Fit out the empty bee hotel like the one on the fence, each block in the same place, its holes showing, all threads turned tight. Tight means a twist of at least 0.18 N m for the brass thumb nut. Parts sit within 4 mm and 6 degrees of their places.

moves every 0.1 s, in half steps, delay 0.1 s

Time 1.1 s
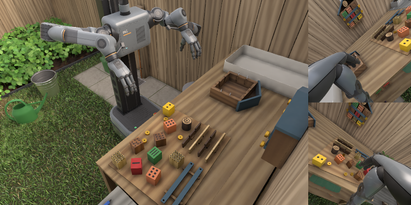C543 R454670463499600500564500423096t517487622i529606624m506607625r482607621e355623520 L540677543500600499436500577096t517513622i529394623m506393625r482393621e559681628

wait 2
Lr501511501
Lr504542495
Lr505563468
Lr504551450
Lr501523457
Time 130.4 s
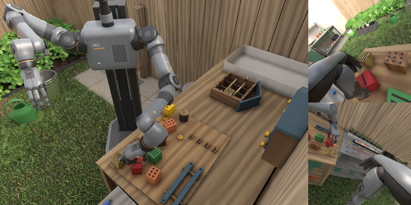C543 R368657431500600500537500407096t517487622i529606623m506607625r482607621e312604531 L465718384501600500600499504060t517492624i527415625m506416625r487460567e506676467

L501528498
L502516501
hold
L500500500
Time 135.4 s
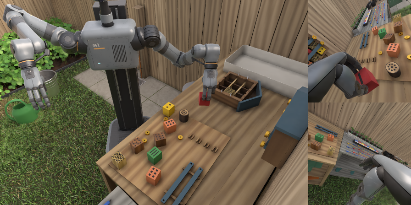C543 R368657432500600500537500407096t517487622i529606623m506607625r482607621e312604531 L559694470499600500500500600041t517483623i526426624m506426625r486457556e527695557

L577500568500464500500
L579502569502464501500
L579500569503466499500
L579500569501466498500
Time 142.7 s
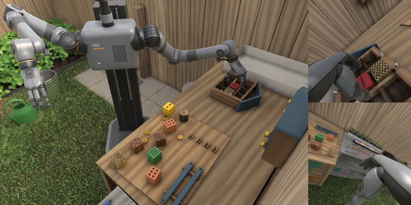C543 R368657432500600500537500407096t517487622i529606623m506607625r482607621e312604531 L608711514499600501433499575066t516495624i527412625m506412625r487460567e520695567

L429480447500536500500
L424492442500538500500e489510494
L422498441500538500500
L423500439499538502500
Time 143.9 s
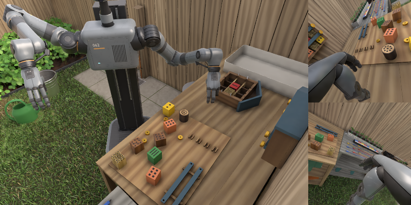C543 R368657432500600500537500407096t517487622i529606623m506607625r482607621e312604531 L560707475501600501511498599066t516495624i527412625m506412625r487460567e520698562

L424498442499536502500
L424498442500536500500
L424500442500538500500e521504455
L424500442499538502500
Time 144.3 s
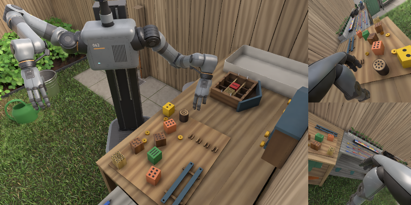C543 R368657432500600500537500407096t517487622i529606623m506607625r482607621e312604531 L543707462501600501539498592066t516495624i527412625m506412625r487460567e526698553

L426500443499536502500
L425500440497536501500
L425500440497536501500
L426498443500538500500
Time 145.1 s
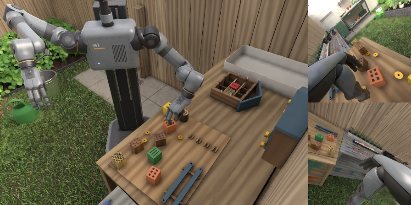C543 R368657431500600500537500407096t517487622i529606623m506607625r482607621e312604531 L510707435500600501582499557066t516495624i527412625m506412625r487460567e533696523

L428508444499536502500e489492417
L437518449498534499500e485494429
L452530462498528499500
L473538479499518502500
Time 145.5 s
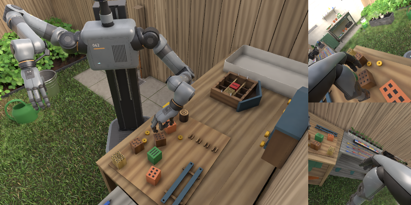C543 R368657431500600500537500407096t517487622i529606623m506607625r482607621e312604531 L496710423501600501594499533066t516495624i527412625m506412625r487460567e531694507

L489532492499508502500
L496516498
hold
hold
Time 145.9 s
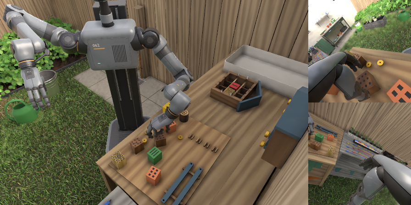C543 R368657432500600500537500407096t517487622i529606623m506607625r482607621e312604531 L493715421500600500596499528066t516495624i527412625m506412625r487460567e529695507

hold
Le512490502
Le532472503
Le545458505
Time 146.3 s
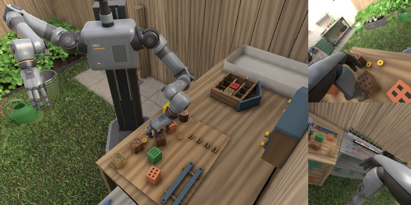C543 R368657431500600500537500407096t517487622i529606623m506607625r482607621e312604531 L493715421501600500596499528066t516495624i527412625m506412625r487460567e533692507

Le546452504
L501500503e544448503
Le535456502
hold
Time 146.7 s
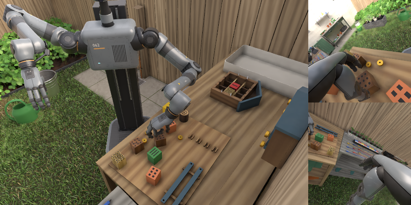C543 R368657431500600500537500407096t517487622i529606623m506607625r482607621e312604531 L493715421501600500596499528066t516495624i527412625m506412625r487460567e542682508

L500500500
hold
hold
L503514499
L504526497502498501500
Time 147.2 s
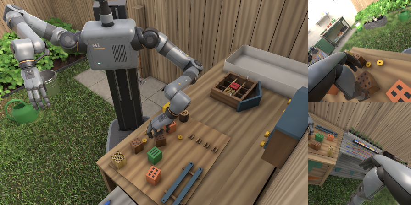C543 R368657431500600500537500407096t517487622i529606623m506607625r482607621e312604531 L493715421500600500596500528066t516495624i527412625m506412625r487460567e542682508

L502530496
L501526498
L500516500
hold
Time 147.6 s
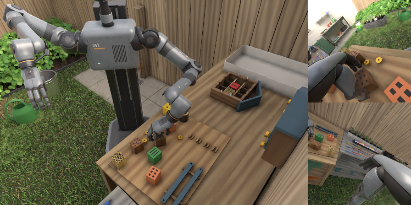C543 R368657431500600500537500407096t517487622i529606623m506607625r482607621e312604531 L493721421500600501596500529066t516495624i527412625m506412625r487460567e541684509

hold
hold
Lt500495500i500505500m500505500
hold
Lt500495500i500505500m500505500
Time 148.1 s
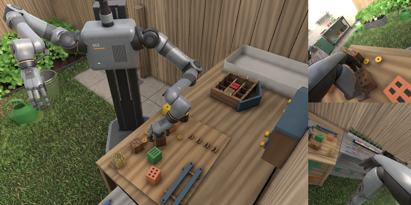C543 R368657431500600500537500407096t517487622i529606623m506607625r482607621e312604531 L493722421500600501596500529061t517492624i527415625m506415625r487460567e541684509

Lt500496500i500505500m500505500
Lt500496500i500505500m500505500
Lt500496500i500505500m500505500
Lt500501500i500501500m500501500
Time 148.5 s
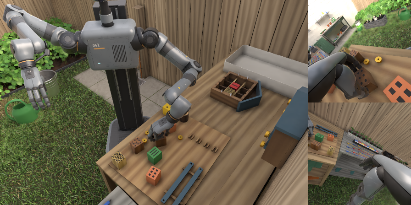C543 R368657431500600500537500407096t517487622i529606623m506607625r482607621e312604531 L493722421500600501596500529052t517488624i527420625m506420625r487460567e541684509

Lt501486498i500506499m500507498r500500499
Lt502470494i499513498m500513496r500500497
Lt503460489i499519496m500519494
Lr500500497
Lt504461489i498521496m500521494r500500497
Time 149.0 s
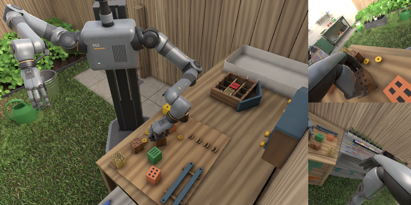C543 R368657431500600500537500407096t517487622i529606623m506607625r482607621e312604531 L493722421500600501596500529048t516486623i526422624m506421625r487460564e541684509

Lt505461489r500500497
Lr500500497
hold
L500492500r500499497
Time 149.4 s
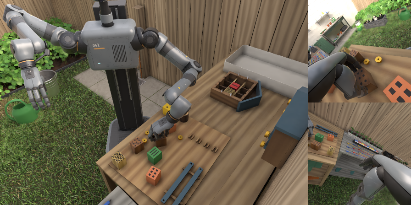C543 R368657431500600500537500407096t517487622i529606623m506607625r482607621e312604531 L493722421500600501596500529048t515486623i526422624m506422625r487460560e541684509

L500476500
L502454501
L502432501t506460488r500499499
L506416505
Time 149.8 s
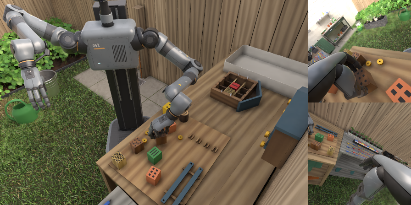C543 R368657431500600500537500407096t517487622i529606623m506607625r482607621e312604531 L494712421500600500596500529048t516486623i526422625m506422625r487459558e542681507

L517408511500496500500
L535418523500492500500
L561440539500490500500
L580466551500490500500
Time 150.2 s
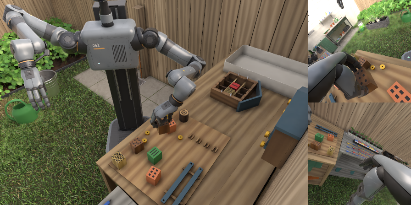C543 R368657431500600500537500407096t517487622i529606623m506607625r482607621e312604531 L501696426500600500594500533048t516486623i526422625m506422625r487458557e547675512

L587486554500490500500
L587498554502490501500
L589502554503488499500
L591502555503488499500
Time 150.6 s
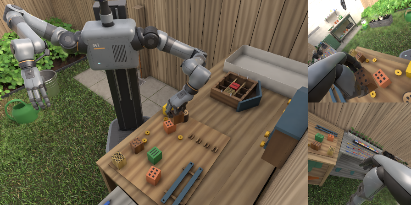C543 R368657431500600500537500407096t517487622i529606623m506607625r482607621e312604531 L520694438500600500591500541048t517486623i526422625m506422625r487458557e550674528

L591502555502488501500
L589500554500488500500
L591500555501488498500
L591502555503490499500
